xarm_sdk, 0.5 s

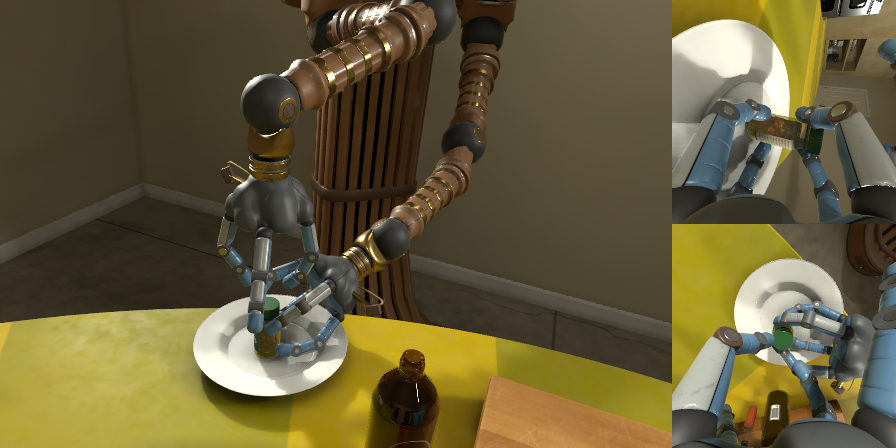R 728 -571 161, 0 0 -100, 37 93 0, 45, tips 0 -33 179, 146 0 158, 0 32 179, -144 0 159. L 729 -566 59, 27 -90 -35, 75 -3 66, 60, tips 0 36 180, 39 0 179, -1 -43 179, -39 0 180. Camera 1403 -746 614, -82 35 -45, 36 93 7
right.set_servo_cartesian([728.0, -571.1, 160.9, -179.9, 0.2, 158.3])
right.set_gripper_position(198)
right.move_thumb(0.0, -32.7, 179.3)
right.move_index(145.6, 0.0, 157.7)
right.move_middle(0.3, 32.4, 179.0)
right.move_ring(-144.3, -0.3, 159.2)
left.set_servo_cartesian([729.5, -566.4, 58.7, 118.2, 42.0, 36.5])
left.set_gripper_position(260)
left.move_thumb(0.0, 36.3, 179.8)
left.move_index(39.0, 0.3, 179.3)
left.move_middle(-0.5, -43.0, 178.9)
left.move_ring(-39.3, -0.1, 179.6)

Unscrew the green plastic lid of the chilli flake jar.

right.set_servo_cartesian([726.7, -570.3, 152.3, -180.0, -0.1, 157.1])
right.set_gripper_position(200)
right.move_thumb(0.0, -32.3, 179.5)
right.move_index(146.1, 0.1, 157.3)
right.move_middle(0.3, 32.8, 179.2)
right.move_ring(-147.7, -0.3, 156.7)
left.set_servo_cartesian([729.4, -566.7, 54.6, 118.3, 41.9, 36.5])
left.set_gripper_position(178)
left.move_thumb(0.0, 27.1, 175.3)
left.move_index(27.3, 0.3, 175.1)
left.move_middle(-0.5, -29.7, 174.8)
left.move_ring(-26.0, 0.0, 174.2)
